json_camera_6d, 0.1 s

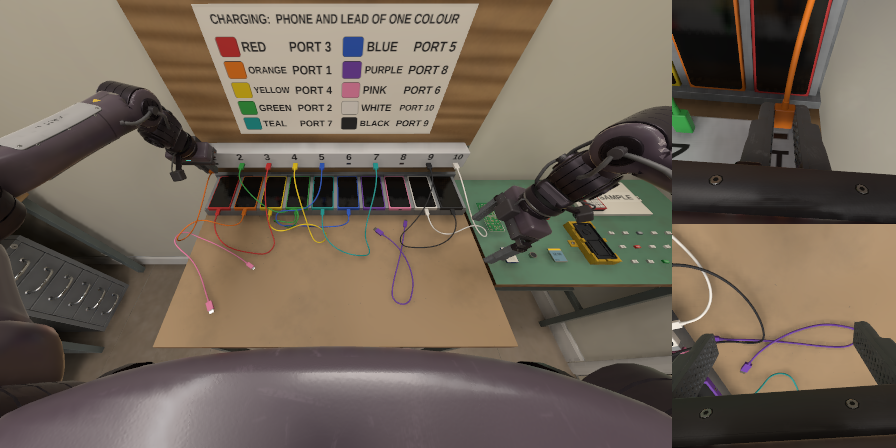R 358 30 539, -25 53 81, -12 82 -57, 110. L -398 -174 712, 0 20 98, -100 0 0, 15. Base. Head 0 55. Camera 638, 0 -57 -82
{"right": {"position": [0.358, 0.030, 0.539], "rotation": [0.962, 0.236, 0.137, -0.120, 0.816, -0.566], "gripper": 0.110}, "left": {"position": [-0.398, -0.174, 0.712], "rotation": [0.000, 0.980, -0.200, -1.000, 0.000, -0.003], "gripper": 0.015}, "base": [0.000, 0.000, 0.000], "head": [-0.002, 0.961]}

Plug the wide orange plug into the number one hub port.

{"right": {"position": [0.358, 0.030, 0.539], "rotation": [0.962, 0.236, 0.137, -0.120, 0.816, -0.565], "gripper": 0.110}, "left": {"position": [-0.398, -0.175, 0.713], "rotation": [-0.001, 0.980, -0.200, -1.000, -0.001, -0.002], "gripper": 0.000}, "base": [0.000, 0.000, 0.000], "head": [-0.002, 0.961]}
